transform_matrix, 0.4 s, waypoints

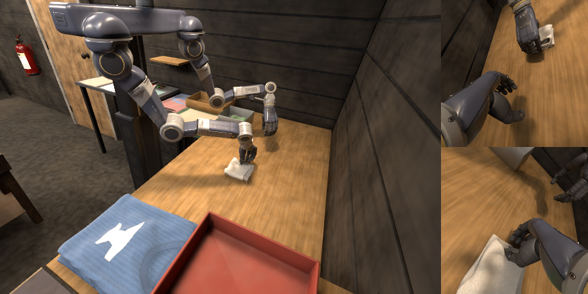R 425 160 833, 0 -11 -99, 0 99 -11, 25, tips 15 27 124, 21 66 125, 4 66 125, -13 66 122, -28 68 109. L 461 386 914, -4 7 -100, -53 84 8, 53, tips 15 -13 124, 21 -81 125, 4 -81 125, -13 -81 122, -27 -83 109. Base. Camera 674 -651 1469, -36 75 -55, 89 46 5
right matrix: -1.000 -0.004 -0.003 0.425 -0.004 0.994 -0.113 0.160 0.004 -0.113 -0.994 0.833; gripper: 0.025; thumb: 0.015 0.027 0.124; index: 0.021 0.066 0.125; middle: 0.004 0.066 0.125; ring: -0.013 0.066 0.122; little: -0.028 0.068 0.109
left matrix: -0.847 -0.530 -0.043 0.461 -0.532 0.844 0.073 0.386 -0.002 0.085 -0.996 0.914; gripper: 0.053; thumb: 0.015 -0.013 0.124; index: 0.021 -0.081 0.125; middle: 0.004 -0.081 0.125; ring: -0.013 -0.081 0.122; little: -0.027 -0.083 0.109
base: 0.000 0.000 0.000

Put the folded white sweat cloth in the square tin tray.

right matrix: -1.000 -0.004 -0.002 0.425 -0.004 0.999 -0.046 0.179 0.002 -0.046 -0.999 0.832; gripper: 0.024; thumb: 0.015 0.028 0.124; ring: -0.013 0.067 0.122; little: -0.027 0.068 0.109
left gripper: 0.052; thumb: 0.014 -0.013 0.124; index: 0.021 -0.080 0.125; ring: -0.013 -0.082 0.122
